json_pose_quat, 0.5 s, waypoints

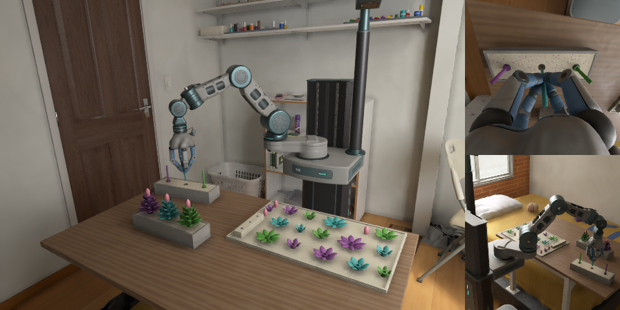R 465 -421 129, -1 2 -100, 60 80 1, 2, tips 0 -8 158, 10 0 157, 0 13 158, -11 0 157. Base. Camera 1450 539 601, -78 -55 -30, -57 82 -4
{"arm": {"position": [0.465, -0.421, 0.129], "rotation": [0.007, -0.316, -0.949, -0.008], "gripper": 0.002, "thumb": [0.000, -0.008, 0.158], "index": [0.010, 0.000, 0.157], "middle": [0.000, 0.013, 0.158], "ring": [-0.011, 0.000, 0.157]}, "base": [0.000, 0.000, 0.000]}

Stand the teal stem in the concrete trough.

{"arm": {"position": [0.465, -0.423, 0.120], "rotation": [0.005, -0.316, -0.949, -0.005], "gripper": 0.000, "thumb": [0.000, -0.001, 0.154], "index": [-0.001, 0.001, 0.151], "middle": [0.000, 0.000, 0.151], "ring": [-0.001, 0.001, 0.151]}}
